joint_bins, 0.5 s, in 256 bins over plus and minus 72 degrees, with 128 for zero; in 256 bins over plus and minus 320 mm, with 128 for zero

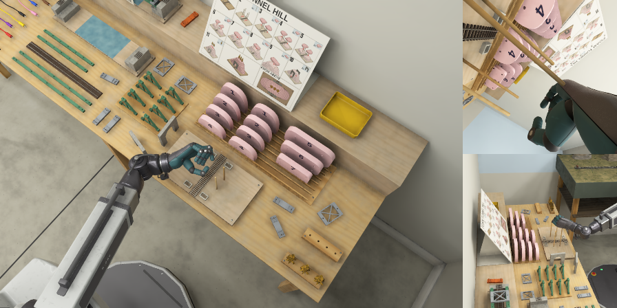R joints -23 72 43 -105 -66 25, 664 25 183, 23 -97 6, 97 23 10, 6, tips 18 30 104, 18 65 105, 6 36 87, -8 32 78, -18 32 70. Torso joints 693. Base. Camera 381 -296 1386, 27 23 -93, 66 -76 0

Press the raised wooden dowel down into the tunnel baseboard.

128 125 130 126 127 132 17 128 128 128 128 128 128 128 128 128 128 128 128 128 128 128 128 128 128 128
